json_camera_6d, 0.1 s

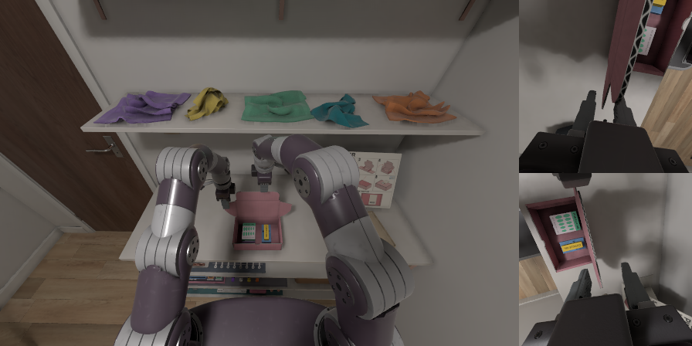R 18 42 757, 1 53 85, -1 -85 53, 48. L -146 133 836, 0 72 70, -1 70 -72, 30. Base. Camera 858, 0 -72 -70
{"right": {"position": [0.018, 0.042, 0.757], "rotation": [-1.000, 0.011, 0.002, -0.008, -0.847, 0.531], "gripper": 0.048}, "left": {"position": [-0.146, 0.133, 0.836], "rotation": [1.000, 0.004, -0.004, -0.005, 0.698, -0.716], "gripper": 0.030}, "base": [0.000, 0.000, 0.000]}

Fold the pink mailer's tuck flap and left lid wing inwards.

{"right": {"position": [0.018, 0.042, 0.757], "rotation": [-1.000, 0.011, 0.002, -0.008, -0.847, 0.531], "gripper": 0.048}, "left": {"position": [-0.146, 0.140, 0.844], "rotation": [1.000, 0.003, -0.004, -0.005, 0.700, -0.714], "gripper": 0.030}, "base": [0.000, 0.000, 0.000]}
